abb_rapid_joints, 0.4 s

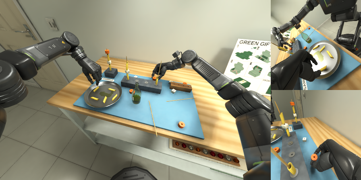R joints 86 47 -64 70 106 -64 5, 631 -217 46, -21 50 -84, 93 38 0, 11, tips 15 28 125, 15 63 126, 6 44 71, -10 40 63, -21 39 57. L joints 113 17 -114 36 -31 101 81, 592 159 69, -6 4 -100, 49 87 0, 9, tips 15 -29 124, 15 -64 125, 7 -44 74, -9 -40 66, -21 -39 60. Torso joints 183. Base. Head -8 35. Camera 164 -13 408, 71 -11 -70, -14 -99 2
T_ROB_R: MoveAbsJ [85.8,46.5,-63.9,70.2,105.8,-64.2,5.1], vmax, fine, tool0;
T_ROB_R: g_MoveTo 11.1;
T_ROB_R: Set_thumb [15.4,27.5,124.6];
T_ROB_R: Set_index [15.5,63.5,126.1];
T_ROB_R: Set_middle [6.2,43.8,70.9];
T_ROB_R: Set_ring [-9.8,40.1,63.0];
T_ROB_R: Set_little [-20.8,38.9,57.1];
T_ROB_L: MoveAbsJ [112.7,16.9,-113.7,35.6,-31.3,100.5,80.7], vmax, fine, tool0;
T_ROB_L: g_MoveTo 9.5;
T_ROB_L: Set_thumb [15.0,-29.4,124.3];
T_ROB_L: Set_index [15.1,-64.1,125.3];
T_ROB_L: Set_middle [6.6,-43.6,74.2];
T_ROB_L: Set_ring [-9.4,-40.2,66.1];
T_ROB_L: Set_little [-21.4,-39.0,59.7];
Set_torso [183.2];
Set_base [0.0,0.0,0.0];
Set_head [-7.9,35.0];

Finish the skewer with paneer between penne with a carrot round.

T_ROB_R: MoveAbsJ [86.6,46.4,-63.6,70.0,105.7,-65.0,5.6], vmax, fine, tool0;
T_ROB_R: g_MoveTo 0.0;
T_ROB_R: Set_thumb [15.7,32.7,123.0];
T_ROB_R: Set_index [15.3,58.6,125.0];
T_ROB_R: Set_middle [6.1,43.7,70.4];
T_ROB_R: Set_ring [-9.8,41.1,61.6];
T_ROB_R: Set_little [-21.0,39.9,55.5];
T_ROB_L: g_MoveTo 9.3;
T_ROB_L: Set_thumb [15.1,-29.0,124.4];
T_ROB_L: Set_index [14.8,-64.4,125.3];
T_ROB_L: Set_middle [6.6,-43.5,73.4];
T_ROB_L: Set_ring [-9.4,-40.2,66.2];
T_ROB_L: Set_little [-21.3,-39.0,59.7];
